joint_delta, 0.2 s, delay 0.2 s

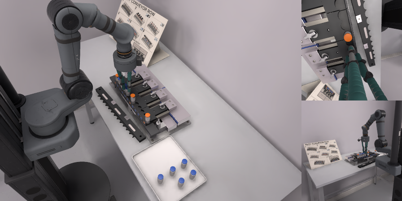R joints -22 11 -1 133 -15 56 48, 429 100 947, 0 0 -100, -79 -61 0, 21. Torso joints 708. Base. Camera 209 -660 1746, 27 60 -75, 92 -40 1

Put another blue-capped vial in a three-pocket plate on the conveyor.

R499502509510508475506496
